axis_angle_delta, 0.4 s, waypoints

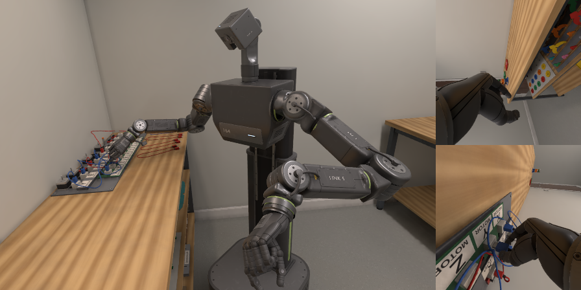R 363 -584 59, 56 -54 -63, 70 72 0, 6, tips 13 27 104, 13 54 105, 5 37 57, -8 35 51, -18 34 46. L 567 384 135, 41 57 -71, -88 45 -15, 17, tips 13 -19 104, 13 -60 105, 5 -37 62, -8 -34 56, -18 -33 50. Base. Camera 864 551 526, -69 -63 -36, -65 76 -6

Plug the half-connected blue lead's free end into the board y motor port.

right position: 0.0 0.1 -0.2; rotation: 0.04 0.05 -1.00 2.4; gripper: 0.0; thumb: 0.0 0.3 -0.1; index: 0.1 -0.5 -0.1; middle: 0.0 0.0 0.0; ring: 0.0 0.0 0.0; little: 0.0 0.0 0.0
left position: 0.0 0.0 0.0; rotation: 0.39 -0.92 -0.02 0.1; gripper: 1.7; thumb: 0.1 0.0 -0.1; index: 0.0 0.0 0.0; middle: 0.0 0.1 0.0; little: 0.0 0.0 0.0
base: 0.0 0.0 0.0
